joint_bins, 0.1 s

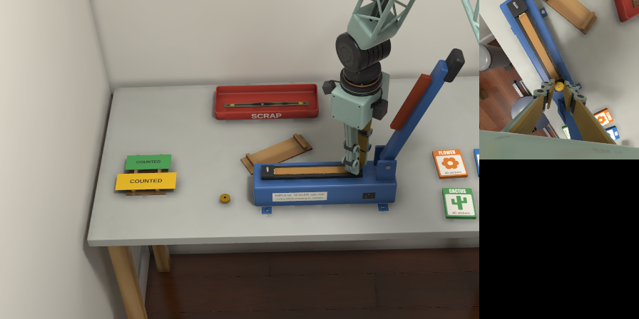R joints 59 39 120 -2 22 158, 367 -560 114, -1 0 -100, -57 -82 1, 25. Torso joints 165. Base. Camera 552 741 1486, 5 -69 -72, -100 -1 -5

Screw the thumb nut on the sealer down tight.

128 128 128 129 129 130 58 128 128 128 128
